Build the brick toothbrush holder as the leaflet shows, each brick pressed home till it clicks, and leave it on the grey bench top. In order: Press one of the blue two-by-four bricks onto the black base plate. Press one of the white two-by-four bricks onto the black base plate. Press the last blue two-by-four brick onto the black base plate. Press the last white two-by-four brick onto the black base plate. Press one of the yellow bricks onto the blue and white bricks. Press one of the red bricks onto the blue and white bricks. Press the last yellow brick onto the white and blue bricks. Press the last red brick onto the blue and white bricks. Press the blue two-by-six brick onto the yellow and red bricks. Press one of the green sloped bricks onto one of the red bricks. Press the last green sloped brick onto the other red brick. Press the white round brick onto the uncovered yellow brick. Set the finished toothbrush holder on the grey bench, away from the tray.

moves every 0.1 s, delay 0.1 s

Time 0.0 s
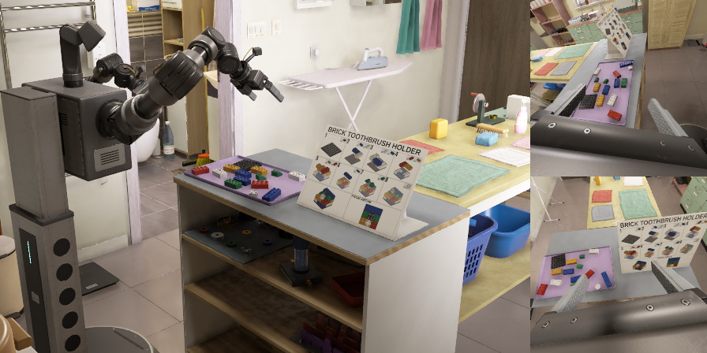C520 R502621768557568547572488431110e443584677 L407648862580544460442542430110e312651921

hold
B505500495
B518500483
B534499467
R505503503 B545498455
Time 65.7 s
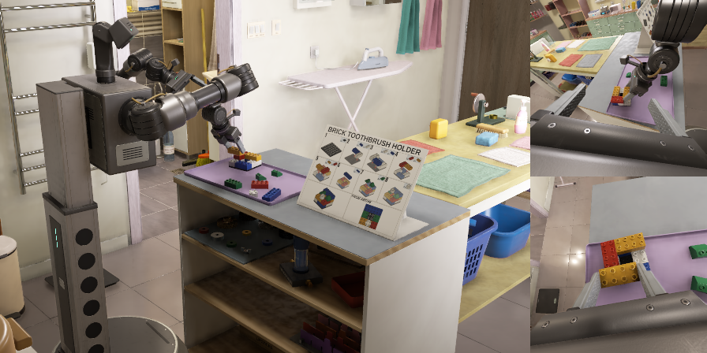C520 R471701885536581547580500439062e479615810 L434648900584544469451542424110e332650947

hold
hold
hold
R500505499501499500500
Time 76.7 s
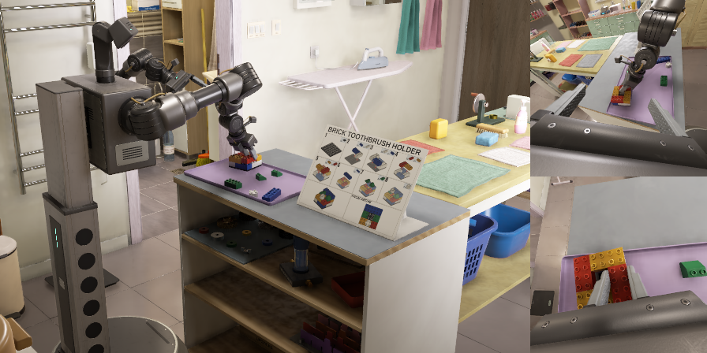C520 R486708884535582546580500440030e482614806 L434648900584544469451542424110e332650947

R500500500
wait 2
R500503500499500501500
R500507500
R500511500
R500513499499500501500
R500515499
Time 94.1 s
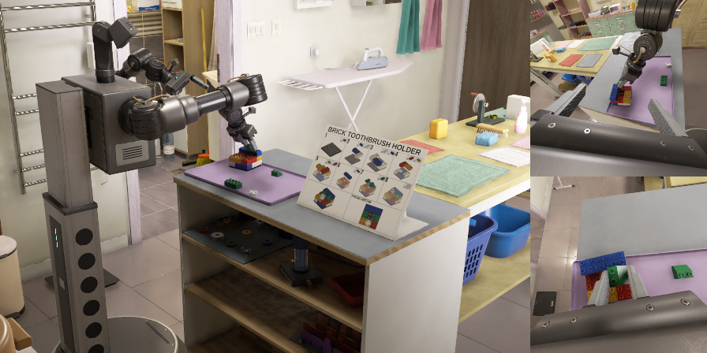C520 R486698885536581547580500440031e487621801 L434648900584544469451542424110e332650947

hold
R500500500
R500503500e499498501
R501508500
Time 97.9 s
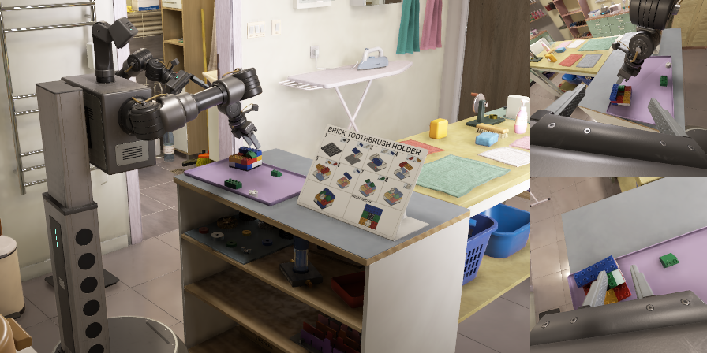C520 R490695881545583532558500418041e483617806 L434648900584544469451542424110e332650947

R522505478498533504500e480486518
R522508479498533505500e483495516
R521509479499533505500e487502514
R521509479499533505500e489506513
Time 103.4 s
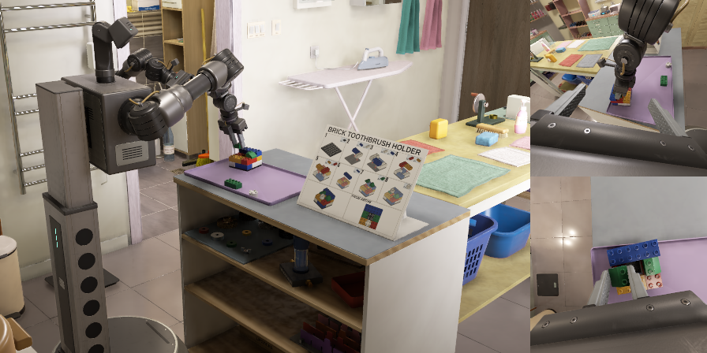C520 R473699894523592530580499440031e465604819 L434648900584544469451542424110e332650947

R501510500501500500500
R501512501
R501512501
R501510500e504512501
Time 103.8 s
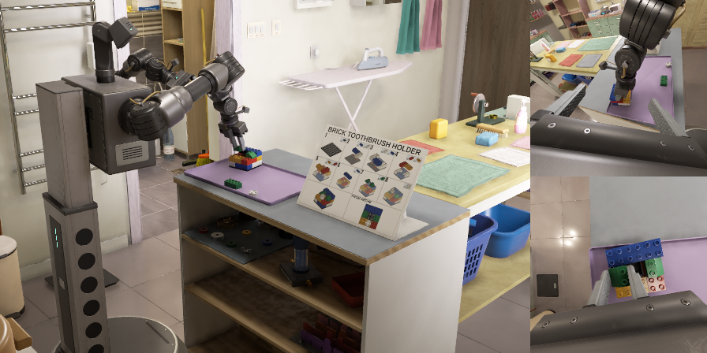C520 R474702894523592531580500440031e466607820 L434648900584544469451542424110e332650947

R500507500e505510499
Re504506499
hold
hold
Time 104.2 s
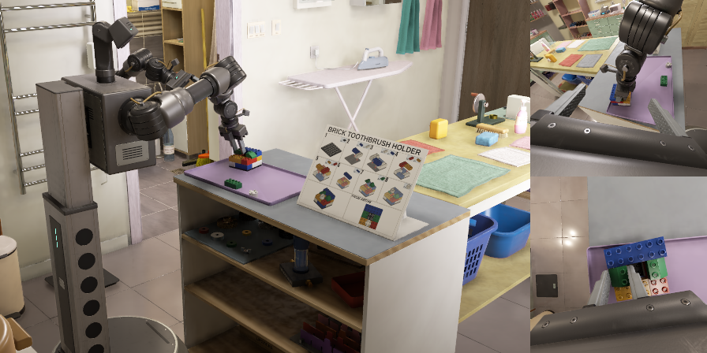C520 R474705895523592531580500440031e467610820 L434648900584544469451542424110e332650947

hold
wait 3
R501499500
hold
hold
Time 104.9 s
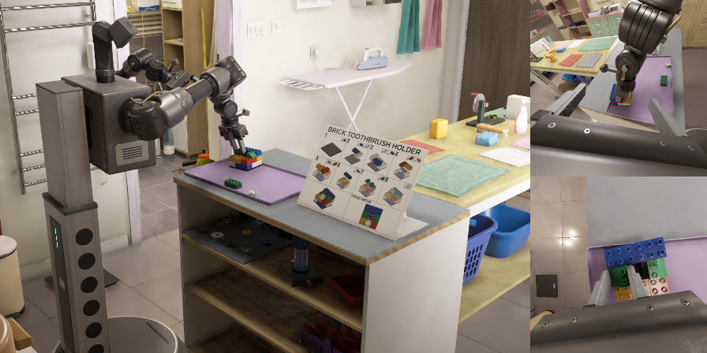C520 R474705895523592531580500440031e468610820 L434648900584544469451542424110e332650947

hold
R500504499500501501500
R500507499
R500508499499500501500
R501509499
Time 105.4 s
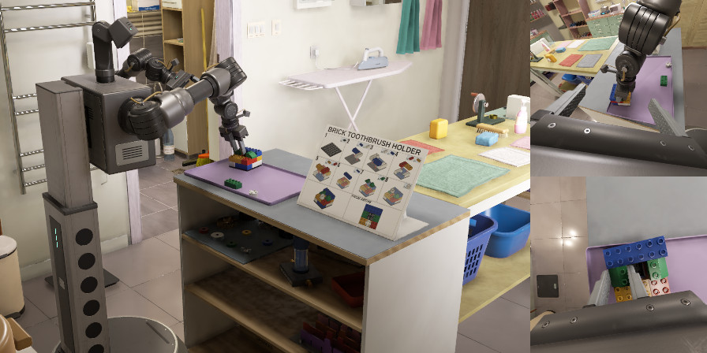C520 R474706895523592531580501440031e468611820 L434648900584544469451542424110e332650947

R501511499
R501510499
hold
hold
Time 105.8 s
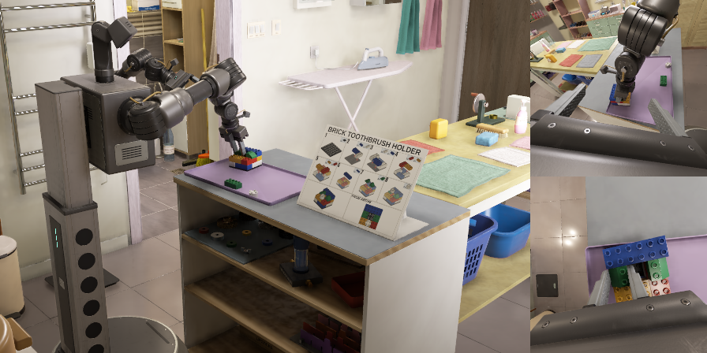C520 R474706895523592531580500440031e468612820 L434648899584544470451542424110e332650947

R501507499
R501504500
R501502500
R500500500500500500500
hold
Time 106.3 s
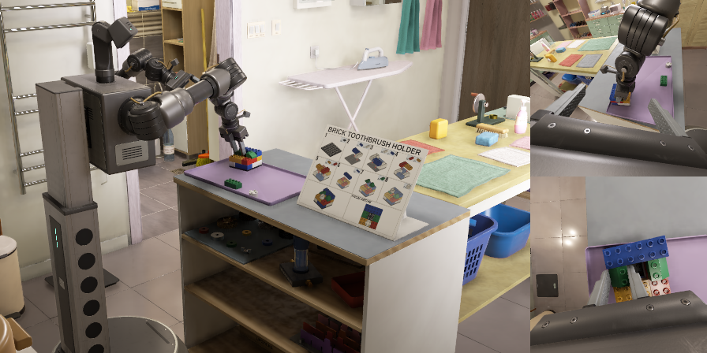C520 R474706895522593531580501440031e468612820 L434648900584544470451542424110e332650947

hold
hold
R500500499500500500510
R500500499500500500507
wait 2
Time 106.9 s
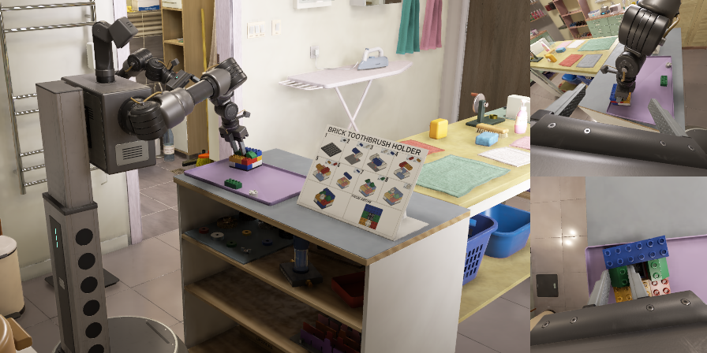C520 R474706894522592531580501440032e468612820 L434648900584544469451542424110e332650947

hold
hold
R500494500
R500484500
R502476493500502500500
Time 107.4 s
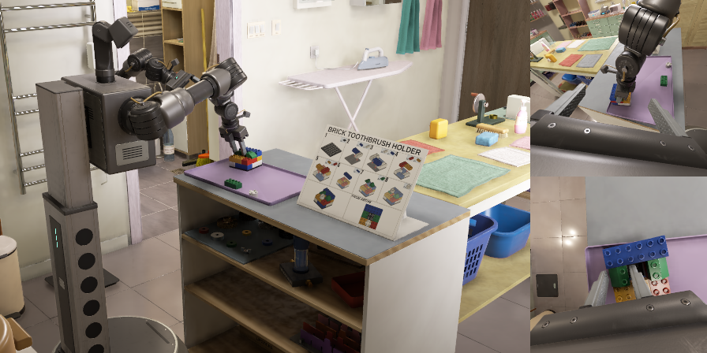C520 R474706894522593531580500440038e468611820 L434648900584544469451542424110e332650947

R504476480500504500500
R507485464500507500500
R509497451500509500500e520484472
R511505443499511500500
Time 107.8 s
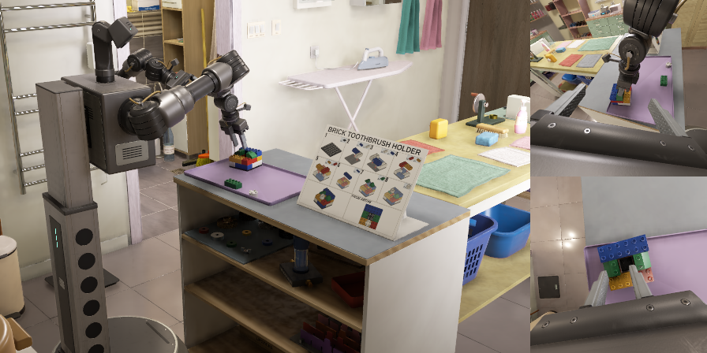C520 R475697887524592530576500436038e472604814 L434648900584544469451542424110e332650947

R511508442499511500500
R511508442500511500500
R511509441500511500500
R511510442499511501500e518497469
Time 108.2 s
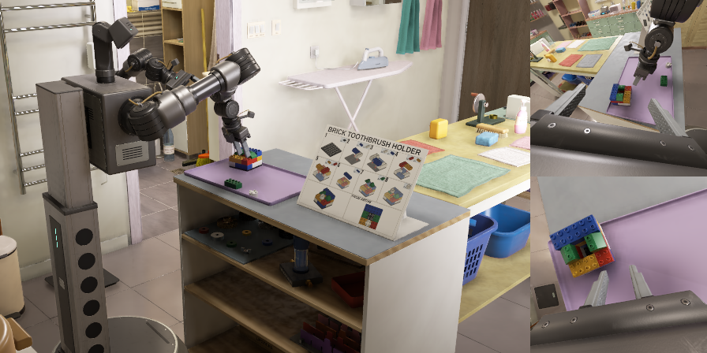C520 R480700863529592525566500424038e481601800 L434648900584544469451541424110e332650947

R511510442499511501500
R510509442499511500500
R510508442499511500500e521511463
R511508442499511500500e521514461
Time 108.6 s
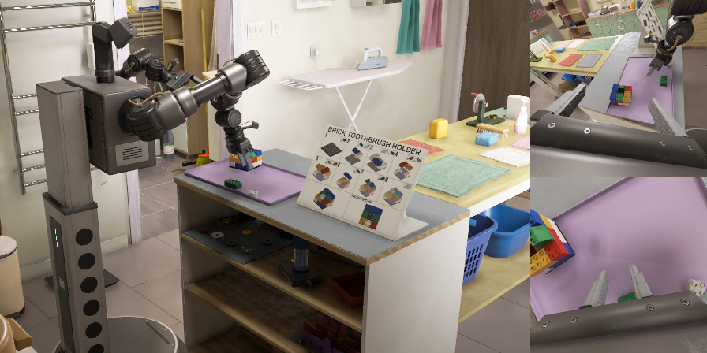C520 R484704839532593521553501415038e489600787 L434648900584544469451541424110e332650947

R511509442499511500500e517510462
R510509445500510500500e513506463
R508508452500509500500e513512462
R507505463499508500500e511515468
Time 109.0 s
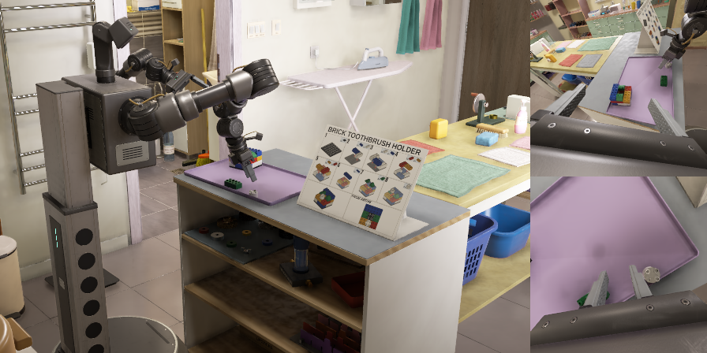C520 R488707815535593515539500408038e496605770 L434648899584544469451541424110e332650947

R505504472499506500500e507511476
R503503484e503504487
R501501493500501500500
hold
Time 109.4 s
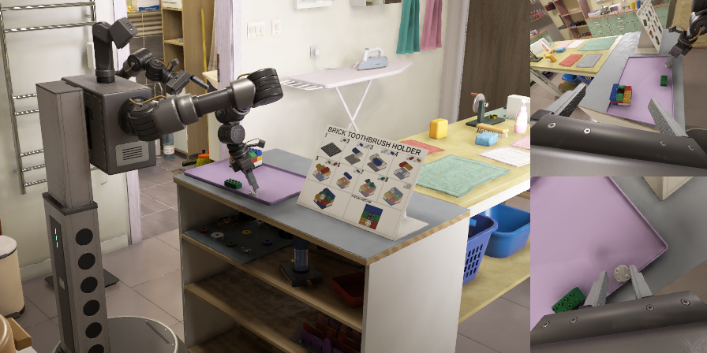C520 R490709803535593512532500405038e499609759 L434648899584544469451542424110e332650947

R500500500
hold
R500501500
R501507500
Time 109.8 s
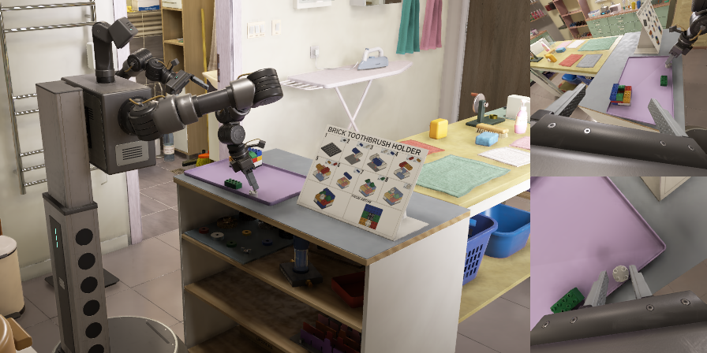C520 R490709802536593512531500405038e499609759 L434648900584544469451542424110e332650947

R501513499499500500500
R501513499
R500510500
R500505500
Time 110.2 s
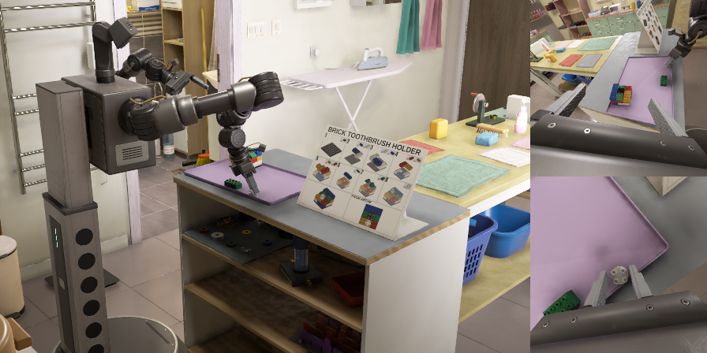C520 R491713802535593511531499405038e500613760 L434648900584544469451542424110e332650947

hold
hold
R500500500500500500463
hold
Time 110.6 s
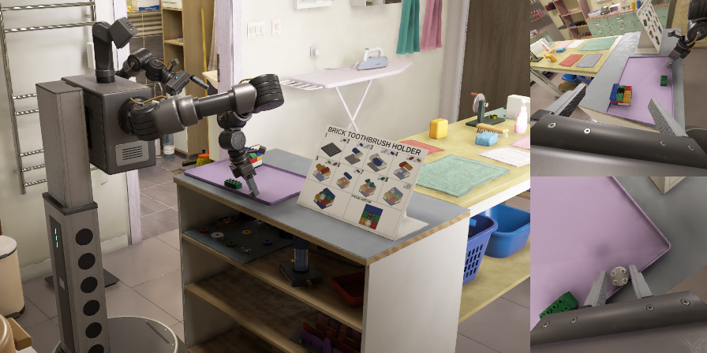C520 R491714802535593511531499405038e500614760 L434648900584544469451542424110e332650947

hold
hold
hold
hold
R500490500
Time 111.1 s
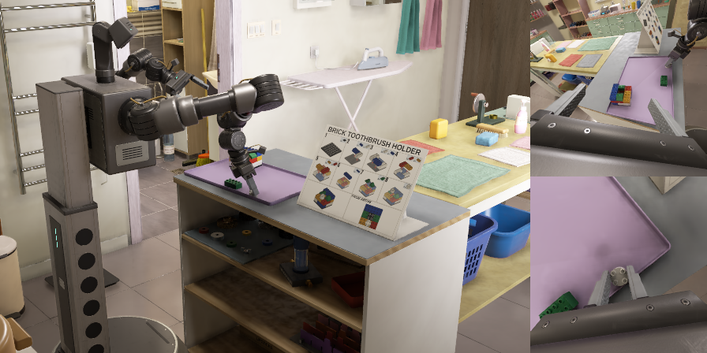C520 R491714802535593511531499405029e500614760 L434648900584544469451542424110e332650947

R500479501500499500500
R498468507500496500500
R496464516500493500500
R494471532500491500500e490475515
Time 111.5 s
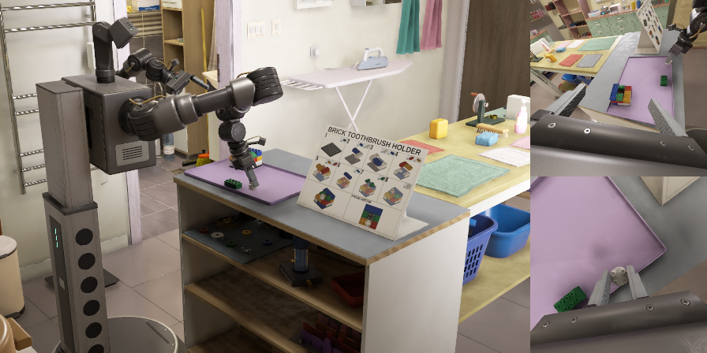C520 R490705804535593513535500406029e499608758 L434648899584544469451542424110e332650947

R492482546500490500500e490483530
R490490554500489500500e490492538
R489493556500489500500e490497539
R489495554500489500500e489499538
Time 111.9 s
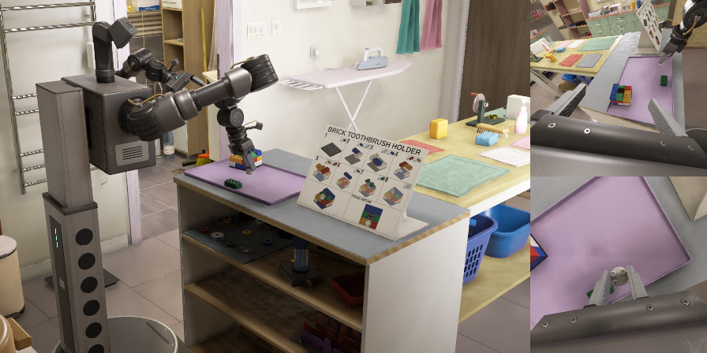C520 R487698823533593517548499412029e495600768 L434649900584544470451541424110e332650947

R489495554501489500500
R490494554501490500500
R490494554500490500500
R490495554500489500500
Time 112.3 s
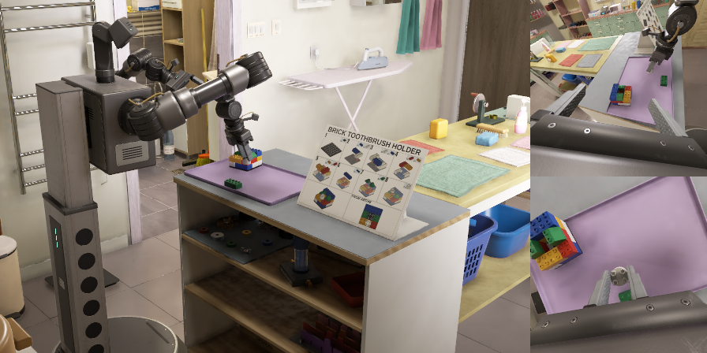C520 R483695846530593522561499421029e490600784 L434648899584544470451542424110e332650947

R489495554501489500500e483503533
R490494554501489500500e480501533
R490494552501490500500
R491497547501491500500
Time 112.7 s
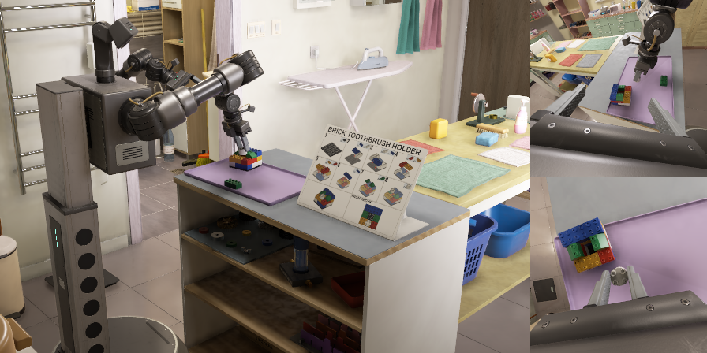C520 R479693869526593526572499431029e483601798 L434648900584544470451542424110e332650947

R493501539500492500500
R496506526500494499500
R498509514
R499507505501498500500
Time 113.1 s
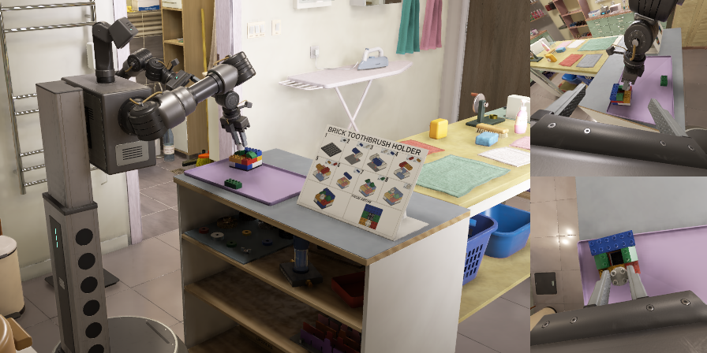C520 R476694883523593528579499439029e476605809 L434648900584544470451542424110e332650947

hold
hold
hold
R500500500
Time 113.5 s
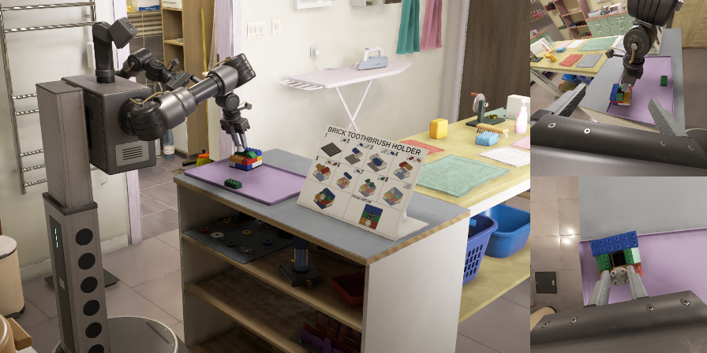C520 R476696884523593529580500440029e476606810 L434648900584544469451542424110e332650947

R500503500
R500507499
R500511498
R500512498
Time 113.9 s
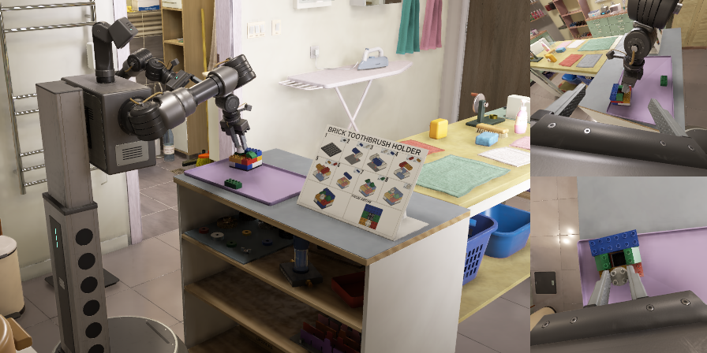C520 R476698884523593529580499440029e476607810 L434648900584544469451542424110e332650947

R500511499
R500508500
R500505501
R500502500
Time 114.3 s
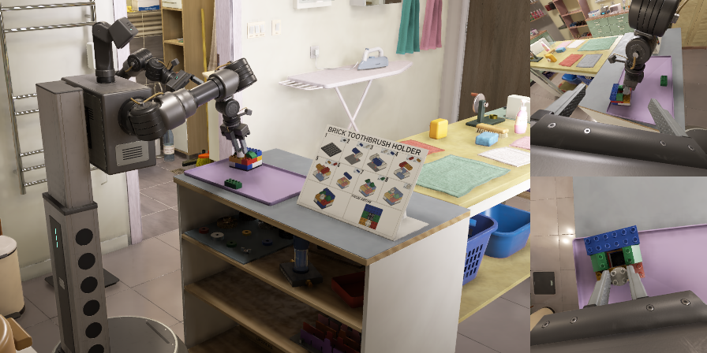C520 R476702883523593529580499440029e477610811 L434648900584544469451542424110e332650947

hold
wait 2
R500499500500501500500
hold
hold
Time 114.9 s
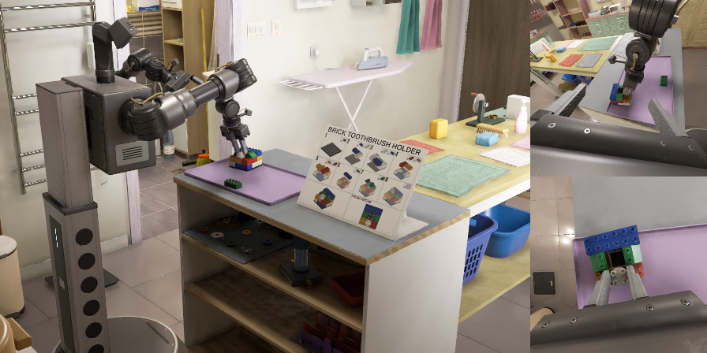C520 R476702883523593529580499439029e477611811 L434648900584544469451542424110e332650947

hold
R499500500
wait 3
R500503500
R500506500
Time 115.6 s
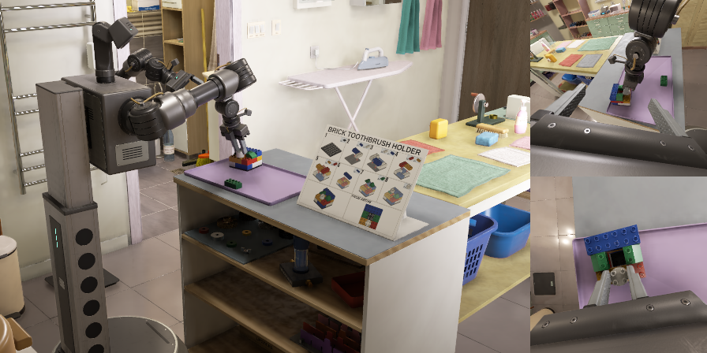C520 R476702883523593529579499439029e477610811 L434648900584544469451542424110e332650947

R500508500
R500509499499500500500
R500509499
R501511499
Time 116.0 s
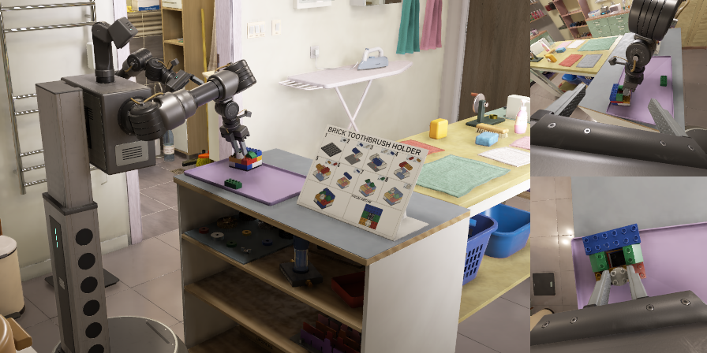C520 R476703883523593529579499439029e477612811 L434648899584544469451542424110e332650947

hold
hold
hold
R500508500
R500505500
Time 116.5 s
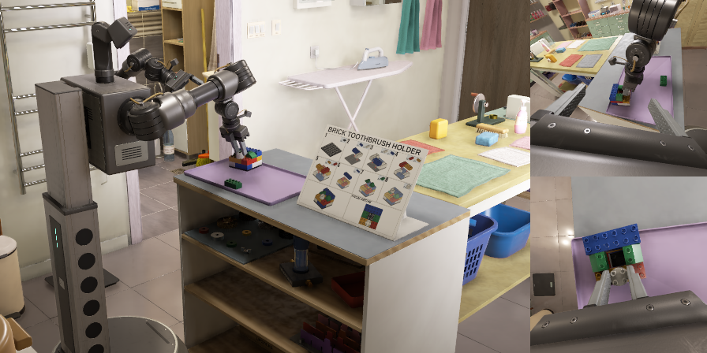C520 R476703883524593529579499439029e477612811 L434648899584544470451542424110e332650947

R500503500499499500500
R500501500
R500501500500500500500
hold
hold
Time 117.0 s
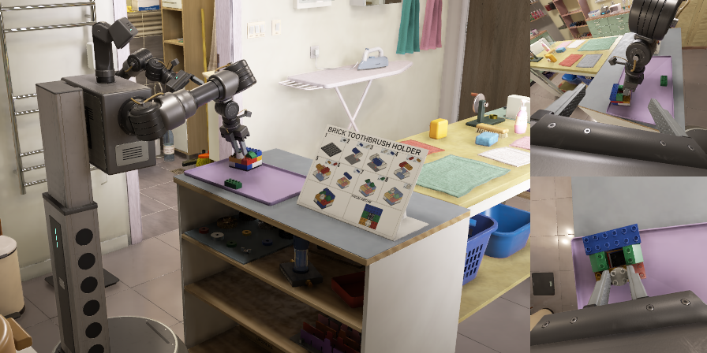C520 R476703884523593529579499439029e477612811 L434648900584544469451542424110e332650947

R500501500500500500510
R500501500500500500509
hold
hold
R500498499
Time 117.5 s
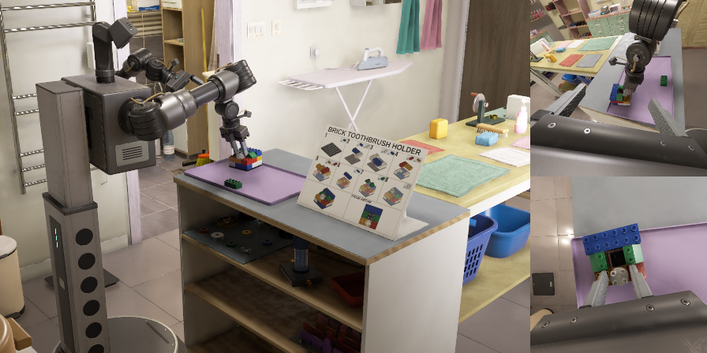C520 R476704884523593529579499439038e477612811 L434648900584544469451542424110e332650947

R500488499501500499500
R501480501503500498500
R507483509509500493500e501490495
R512492516515499489500e503498496
